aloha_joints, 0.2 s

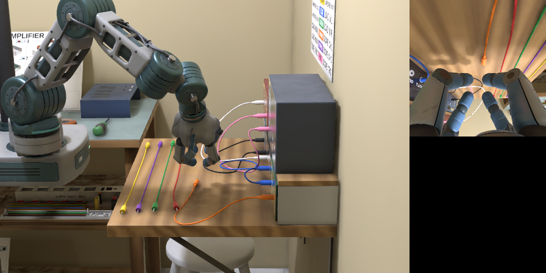R joints 73 -44 34 98 -57 49 -114, 494 -132 91, 6 60 -80, -65 63 42, 29, tips 0 -24 158, 24 0 157, 0 24 158, -24 0 158. Torso joints 552. Base. Camera 567 -1697 604, -4 96 -29, 100 3 -2
[1.271, -0.776, 0.588, 1.714, -0.993, 0.851, -1.987, 0.18, 0.000, -0.024, 0.158, 0.024, 0.000, 0.157, 0.000, 0.024, 0.158, -0.024, 0.000, 0.158, 0.552, 0.000, 0.000, 0.000]

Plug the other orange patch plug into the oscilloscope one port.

[1.260, -0.789, 0.622, 1.695, -1.006, 0.895, -2.060, 0.18, 0.000, -0.024, 0.157, 0.024, 0.000, 0.158, 0.000, 0.024, 0.158, -0.024, 0.000, 0.158, 0.552, 0.000, 0.000, 0.001]
